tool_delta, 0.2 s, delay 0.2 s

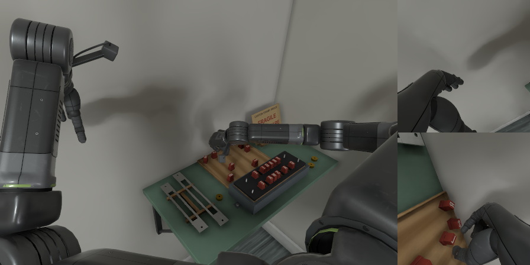R 96 647 819, 27 88 39, -82 0 57, 15, tips 16 26 125, 15 68 125, 6 44 74, -10 40 66, -21 39 60. L -280 291 463, 0 100 0, 61 0 -79, 96, tips 15 12 123, 21 -106 124, 4 -106 125, -13 -107 122, -28 -104 102. Base. Camera 704, 0 56 83, 100 0 0

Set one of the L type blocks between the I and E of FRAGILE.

R506499512499501499500t500500500i500500500m500500499r500500499l500500499 L500500500 B500500500
